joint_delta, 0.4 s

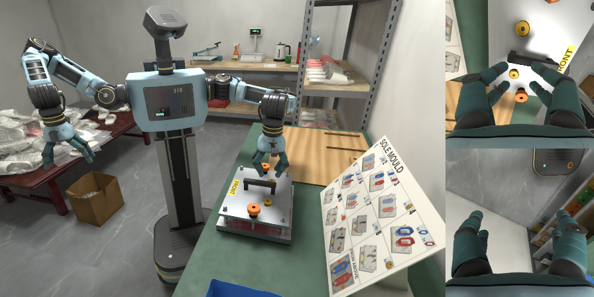R joints 25 132 -22 135 -56 70 112, 303 -360 197, 0 0 -100, 0 100 0, 112, tips 19 -66 131, 19 66 131, -19 66 131, -19 -66 131. L joints 76 53 -63 93 -97 107 -72, 503 281 161, -1 0 -100, -33 -94 1, 35, tips 18 25 131, 19 -26 131, -19 -25 131, -19 25 131. Torso joints 686. Base. Camera 1104 -11 603, -86 20 -48, 24 97 -3

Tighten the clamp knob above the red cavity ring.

R501500499500500500499500 L525379490364446501872499i500500500m500500500r500500500
